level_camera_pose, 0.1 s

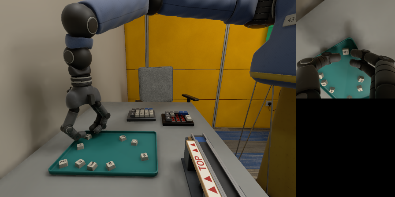R -211 263 437, -1 100 0, 58 0 82, 23, tips 0 -24 159, 15 22 160, -15 22 160. Base. Camera 286, 0 29 96, 100 1 0
R447566359499600500558500582023t500500500i500500500m500500500 B500500500

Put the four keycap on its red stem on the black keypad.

R447568359500600500558500581019t500503500i500497500m500497500
